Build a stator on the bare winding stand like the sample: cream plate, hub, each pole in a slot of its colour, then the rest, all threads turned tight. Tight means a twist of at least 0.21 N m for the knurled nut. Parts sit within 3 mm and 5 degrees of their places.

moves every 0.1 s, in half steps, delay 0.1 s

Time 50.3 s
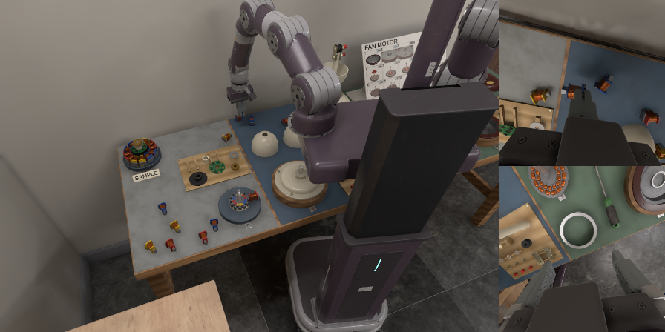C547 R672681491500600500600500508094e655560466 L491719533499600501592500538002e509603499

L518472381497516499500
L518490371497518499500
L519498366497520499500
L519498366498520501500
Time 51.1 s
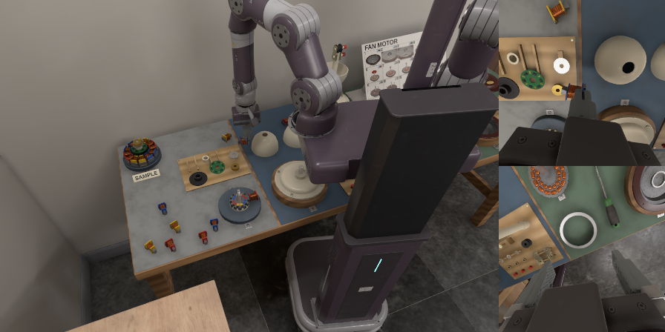C547 R672681490500600500600500508094e655560466 L498712483499600501599500514002e503586477

L517496367498520501500
L521498366498520501500
L522500368498520501500
L520500370498520501500
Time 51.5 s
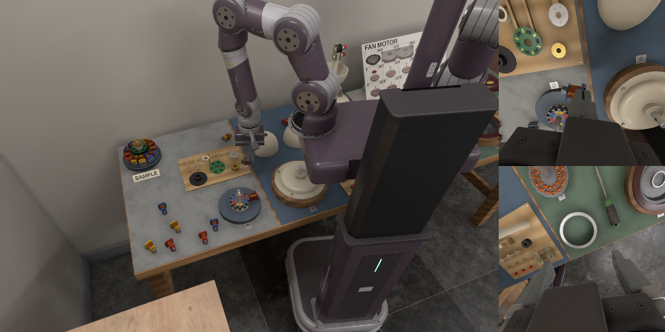C547 R672681490500600500600500508094e655561466 L501712456500600501600500499002e494586458

L520506376498518501500
L517516388496516501500
L514528424496512501500
L507536462
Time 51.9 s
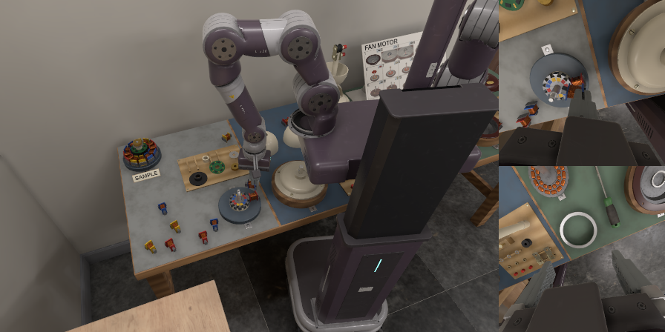C547 R672681490500600501600500508094e655561466 L505714430499600501599501486002e490589426

L503526489
L501510497498502501500
hold
L502498499500500500500
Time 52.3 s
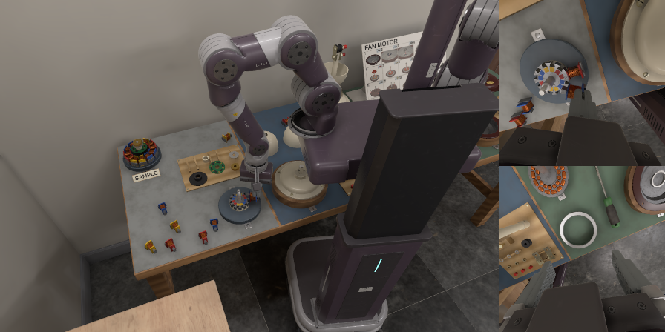C547 R672681490500600501600500508094e655561466 L505719425499600500599501483002e489595420

hold
L500510500
L501526502
L501530502
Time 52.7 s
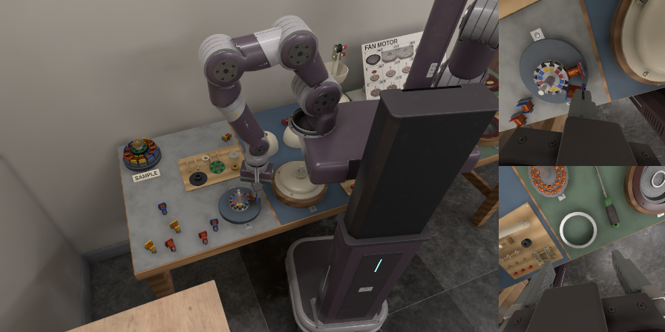C547 R672681490500600501600500508094e655561466 L506720424499600500599501483002e488596420

L500524500
L500514500
hold
hold
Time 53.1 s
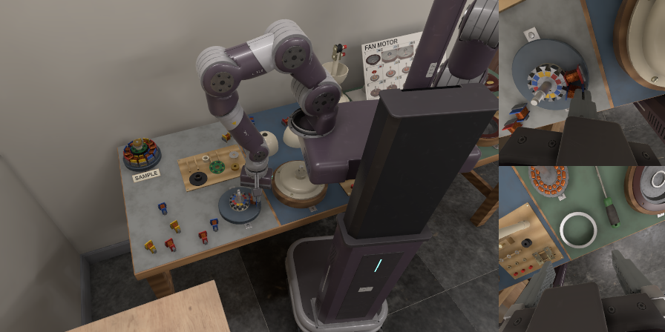C547 R672681490500600501600500508094e655561466 L505726425499600500599501483002e486602419

hold
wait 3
L501498502
hold
hold
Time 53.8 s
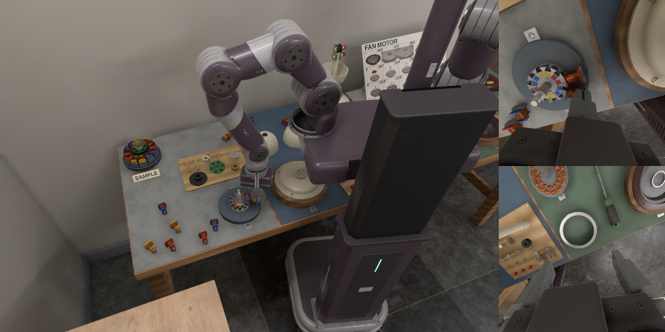C547 R672681490500600501600500508094e655561466 L505725425499600500599501483002e486602419

hold
L500508500
L500516500
L501514502
L501506502500498500513
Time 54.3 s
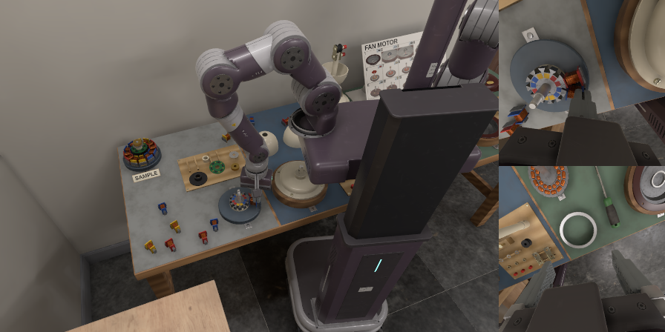C547 R672681490500600501600500508094e655561466 L505727425499600500599501483002e486604419

L500500500
hold
hold
L500496500
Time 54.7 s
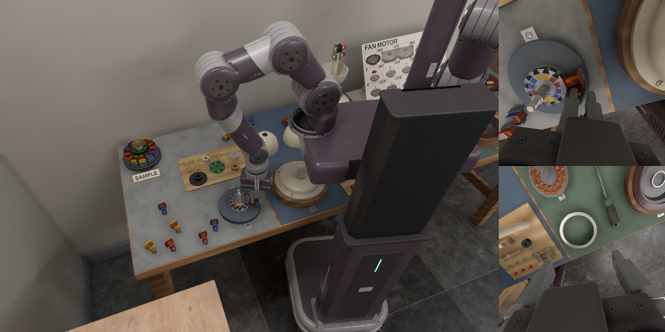C547 R672681490500600501600500508094e655561466 L505728425499600500599501484015e485605419

L501476502
L498454501500502500500
L477438494500510500500
L448436487500518500500
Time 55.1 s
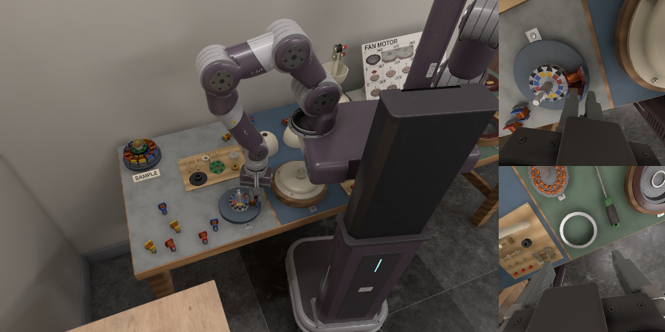C547 R672681490500600501600500508094e655561466 L505723425499600500599501483015e487599420

L411458477500528500500
L382486472500538500500
L368500468499544498500
L367500468500544500500e480512498
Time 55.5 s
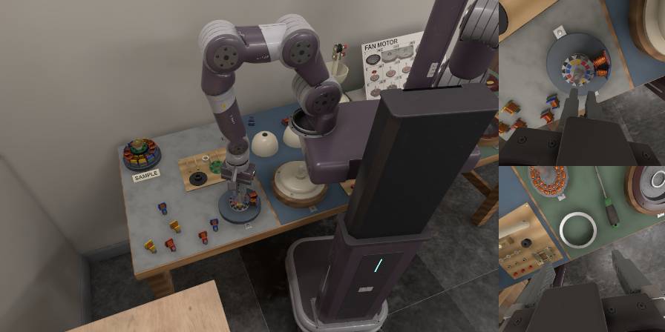C547 R672681490500600501600500508094e655561466 L488715421499600500594501465015e488588421

Re503498503 L367498470500544500500e483520499
L370498471501544502500e474530496
L371498469499542503500
L377508469499540503500
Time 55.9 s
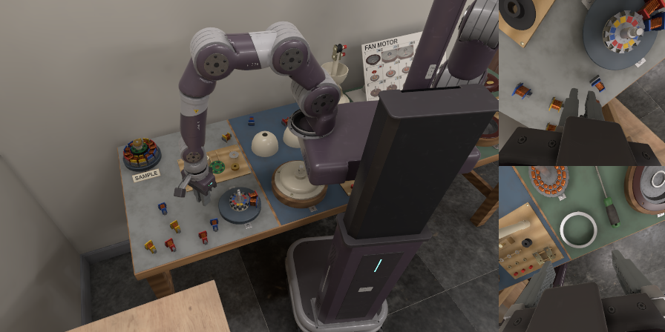C547 R672681490500600501600500508094e655560466 L460715414500600500577500436015e484592420

L396532474501534502500
L423558482501526502500
L457564490499514503500
L485552498
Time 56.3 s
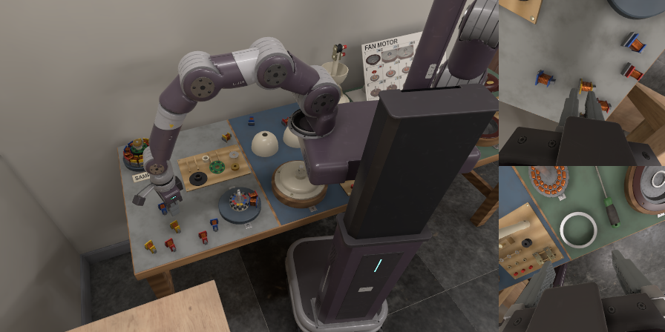C547 R672681490500600501600500508094e655560466 L438721409500600501559500419015e475606418

L500528500
hold
L504500501501500502500
hold
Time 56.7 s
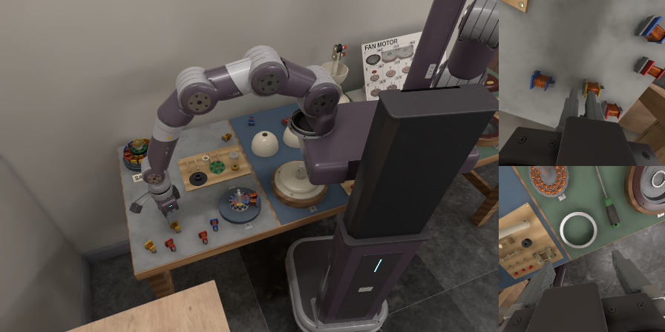C547 R672681490500600501600500508094e655560466 L436728408500600500557500418015e473613417

hold
L505508496500492500500
L509518495500486500500
L507522496
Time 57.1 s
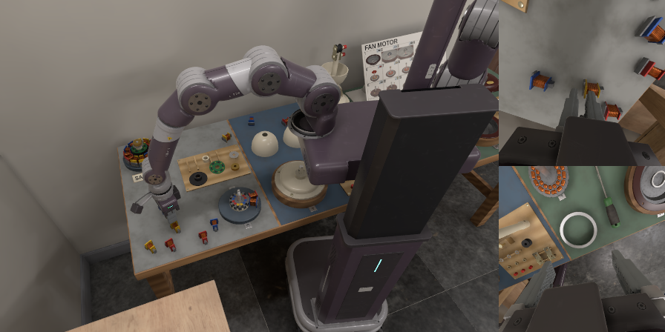C547 R672681490500600501600500508094e655560466 L436729408499600500558501419015e473613417

L504520499500496500500
L504512499
L502504499
hold
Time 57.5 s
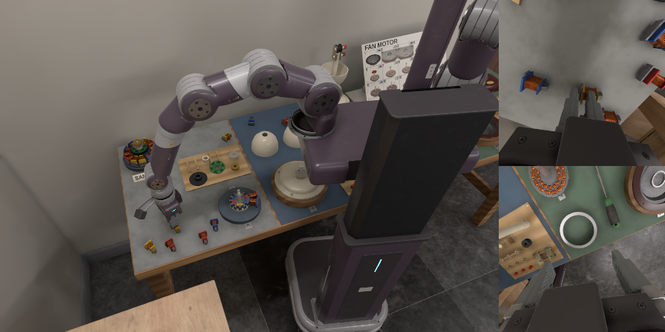C547 R672681490500600501600500508094e655560466 L437733407499600500562501422014e473617416

hold
L503506501500500500485
hold
L503506501
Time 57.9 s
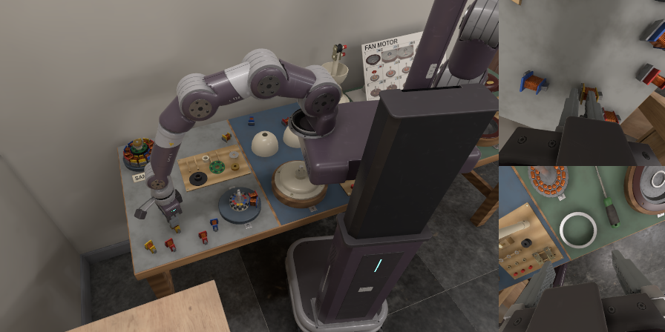C547 R672681490500600501600500508094e655560466 L437733407499600500562501422003e473617416

hold
L503502501
L503482501
L506456505
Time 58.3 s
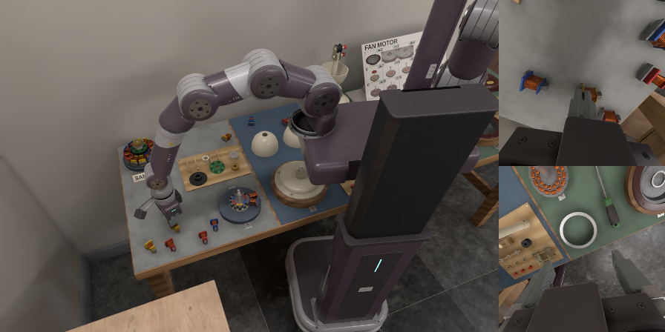C547 R672681490500600501600500508094e655560466 L437733407500600500562500422002e473617417

L521430514500504500500
L544422528500508500500
L567446546500512500500
L586478561499516498500
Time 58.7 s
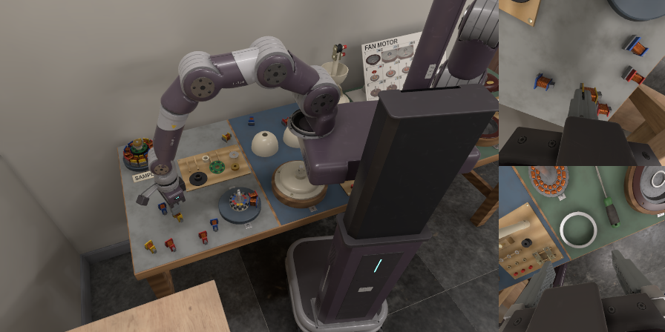C547 R672681490500600501600500508094e655560466 L442719411498600500559501420002e476604419

L594496567501518497500
L594498567501518497500
L594500567501518497500
L596500566500518500500
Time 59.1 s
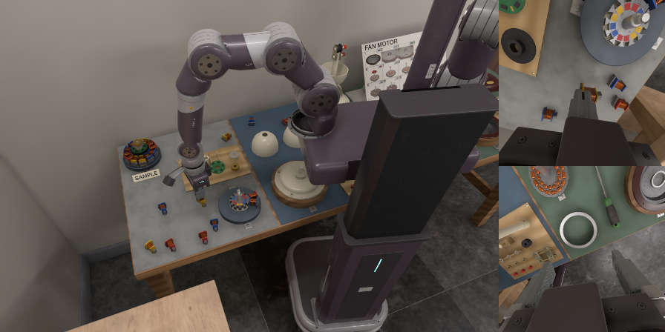C547 R672681490500600501600500508094e655560466 L461719425499600500549500413002e481595426

L596500565500518500500
Re499500498 L591500562500518500500e504492553
L572500551499514498500e500496548
L551500536501510497500e502500535
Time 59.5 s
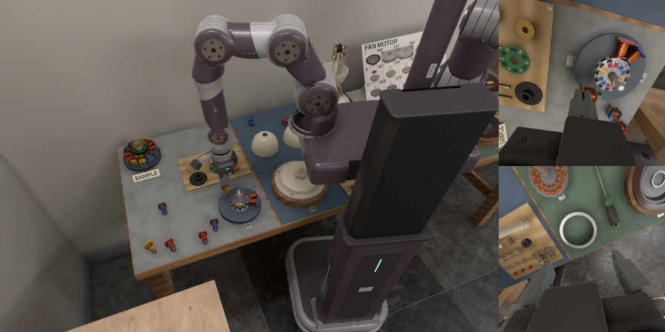C547 R672681490500600501600500508094e655560466 L480719438499600499537500407002e484592437

L525500519
L510498505
hold
hold
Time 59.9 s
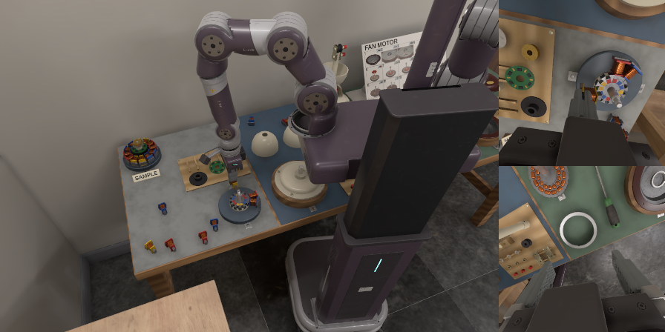C547 R672681490500600501600500508094e655560466 L485719442500600500535500406002e485592442

L498512501
L499526503501502502500
L501530502
L500524500
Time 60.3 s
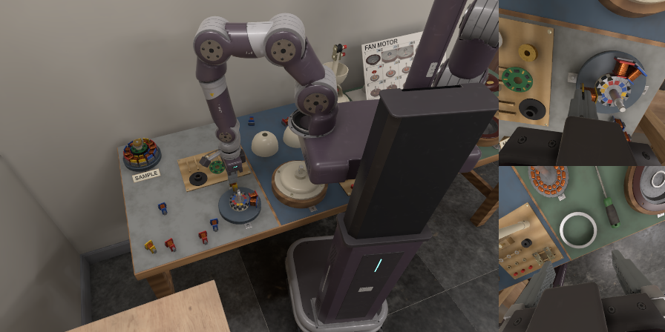C547 R672681490500600501600500508094e655560466 L485723442499600501534501406002e483595442

L502514499
hold
hold
hold
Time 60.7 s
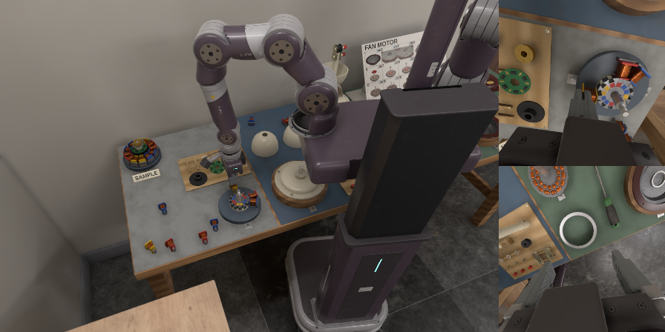C547 R672681490500600501600500508094e655560466 L485724442499600500534500406002e482597443

L502500499
L502496499502498499500
L502500499
L502508499
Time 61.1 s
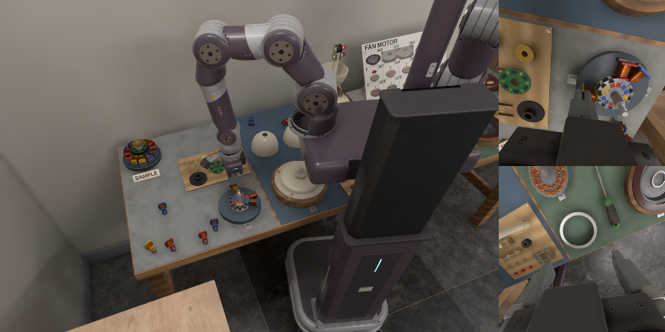C547 R672681490500600501600500508094e655560466 L485724442499600500534501406002e483597442

hold
L500502500
hold
hold
L500508500
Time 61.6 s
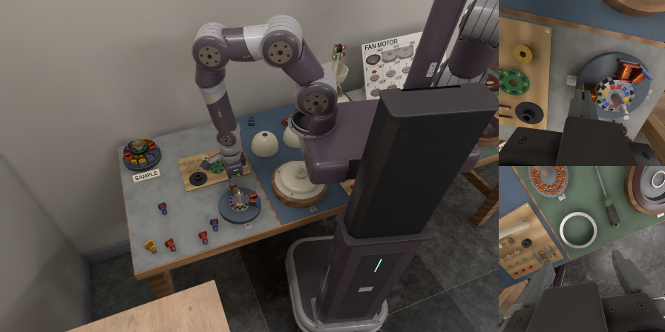C547 R672681490500600501600500508094e655560466 L485725442499600501535501406002e482599442

L500516500
L500512500
L500504500500500500513
hold
